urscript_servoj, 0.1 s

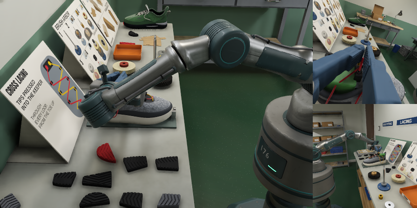R joints 3 63 57 -70 109 -55, 635 -255 1013, -49 -86 -12, -87 49 0, 3. Torso joints 118. Base. Camera 849 650 1502, -29 -79 -54, -94 34 2
servoj([0.0560, 1.0919, 0.9939, -1.2228, 1.8995, -0.9613])
rq_move(246)
set_torso([0.118])
set_base([0.000, 0.000, 0.0000])

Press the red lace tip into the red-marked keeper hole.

servoj([0.0559, 1.0938, 0.9920, -1.2228, 1.8995, -0.9613])
rq_move(253)
